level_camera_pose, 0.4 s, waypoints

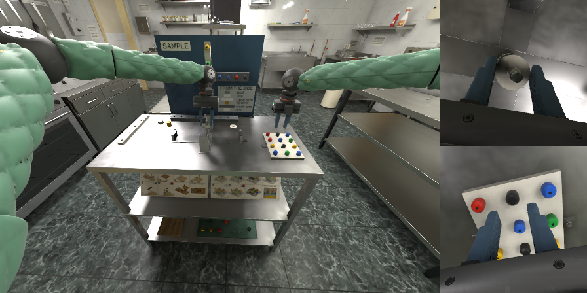R 296 354 634, 0 100 0, 100 0 -3, 32. L -65 334 622, -1 91 -42, -100 0 3, 38. Camera 430, 0 61 80, 100 0 0
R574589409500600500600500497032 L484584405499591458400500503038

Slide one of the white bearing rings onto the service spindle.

L484593405499591458400500503028
